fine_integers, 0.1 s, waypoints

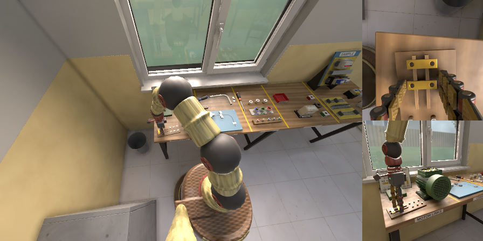R 517 290 34, -1 0 -100, 99 12 -1, 54. Camera 46 188 950, 51 -6 -86, -11 -99 0
51665,28979,3385,-20818,-23481,134,5378

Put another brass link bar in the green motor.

51669,28966,3389,-20820,-23486,93,4081
